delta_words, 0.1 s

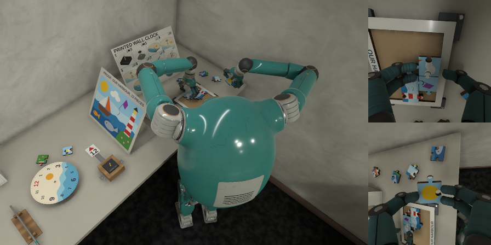R 349 973 1075, -9 89 45, 73 37 -57, 37, tips 0 -27 130, 12 27 131, -12 27 131. L 98 1052 1019, 2 100 -2, -75 3 66, 45, tips 0 32 130, 12 -31 131, -12 -30 131. Base. Camera 1077, 6 80 60, 100 -7 0

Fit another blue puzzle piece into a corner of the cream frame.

R left 20 near 7 tipnear 2 close 15t500505498i500495498m500495498 L left 1 up 17 open 1t500500500i500500500m500500500 B500500500
